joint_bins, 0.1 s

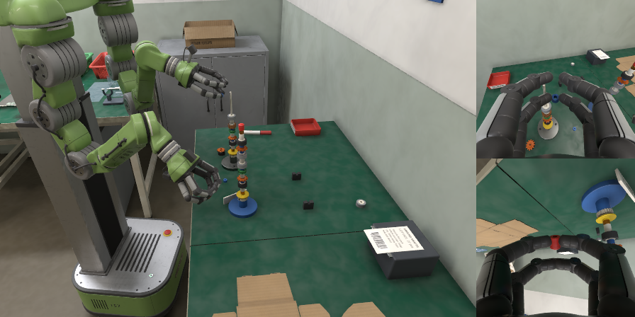R joints 17 -24 33 120 150 97 61, 501 -327 125, 71 -22 -67, 30 95 0, 7, tips 18 -12 130, 18 12 130, -18 5 129, -18 -5 130. L joints -48 -25 59 111 108 103 -99, 485 -18 308, 92 -9 -38, -10 -100 0, 8, tips 18 12 146, 18 -12 147, -18 -13 147, -18 13 147. Torso joints 639. Base. Camera 650 -981 678, -10 83 -55, 99 11 -2

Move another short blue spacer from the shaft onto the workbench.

128 128 128 128 128 128 128 0 128 128 128 128 128 128 128 128 128 128 128 128 123 124 117 132 131 116 141 15 128 128 128 128 128 128 128 128 128 128 128 128 128 128 128 128
